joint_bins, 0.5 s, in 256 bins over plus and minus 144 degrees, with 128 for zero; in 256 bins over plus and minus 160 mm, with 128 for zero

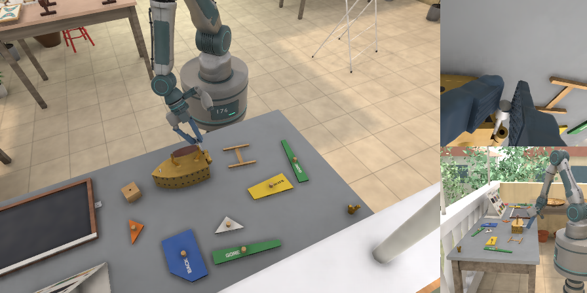R joints 45 26 136 69 33 -109, 395 -190 69, 42 30 -86, -6 95 30, 12. Torso joints 151. Base. Camera 1075 -297 793, -64 18 -75, 32 95 -4

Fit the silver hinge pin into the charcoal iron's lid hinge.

127 128 127 128 128 130 0 128 128 128 128
